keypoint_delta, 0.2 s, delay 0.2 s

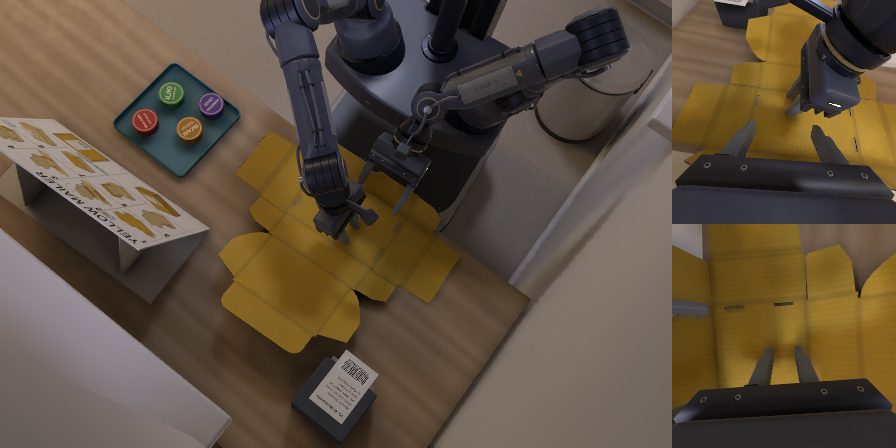R 107 1496 491, 26 95 -17, -55 0 -84, 30. L 162 1445 548, -38 71 -59, -84 0 54, 79. Base. Camera 1513, 5 95 32, 100 -5 0

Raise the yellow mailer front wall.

R499507500502500506497501498 L498550498495499502502499497 B500500500
